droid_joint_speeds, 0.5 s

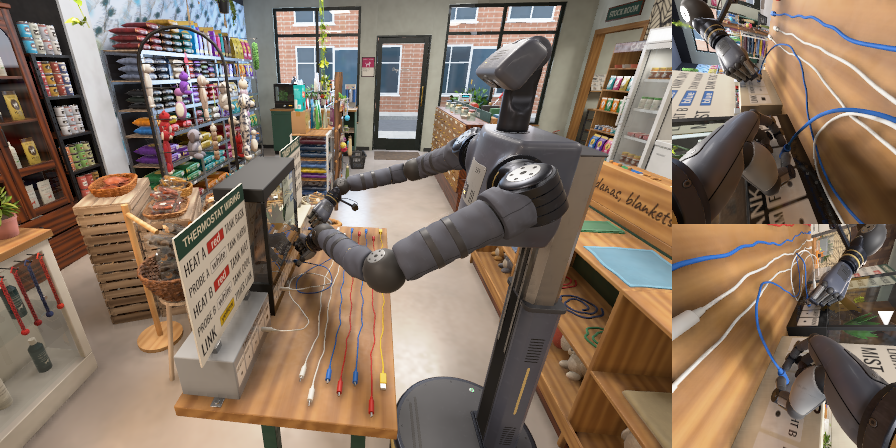R joints 42 54 -52 71 114 -44 -120, 631 -346 926, 65 1 -76, -1 100 0, 4, tips 20 33 107, 19 59 108, 6 45 62, -10 44 56, -22 42 51. L joints 60 13 -82 73 47 -31 -36, 634 -84 927, 65 -1 -76, 2 100 0, 4, tips 19 -33 107, 20 -59 107, 7 -45 63, -10 -43 55, -22 -42 51. Torso joints 799. Base. Camera 388 901 1526, 10 -91 -41, -99 -11 0

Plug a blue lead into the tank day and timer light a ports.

[-0.02, 0.04, -0.05, 0.04, 0.07, 0.09, -0.05, 0.92, -0.003, 0.000, -0.003, -0.001, 0.003, 0.000, 0.000, -0.002, 0.015, 0.001, -0.006, 0.014, 0.001, -0.004, 0.013, -0.05, 0.01, 0.03, 0.05, -0.16, -0.02, 0.10, 0.93, -0.002, 0.000, -0.003, -0.002, -0.002, 0.000, 0.000, 0.004, 0.015, 0.001, 0.005, 0.010, 0.000, 0.003, 0.009, -0.001, 0.000, 0.000, 0.000]
